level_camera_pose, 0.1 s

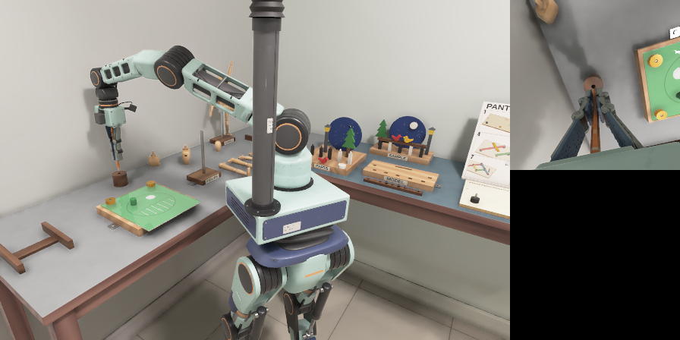R -507 436 1134, 0 100 0, 80 0 -60, 7. Base. Camera 1438, 0 40 92, 100 -1 0
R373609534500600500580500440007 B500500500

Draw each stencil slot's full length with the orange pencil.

R378600526500600500580500440000
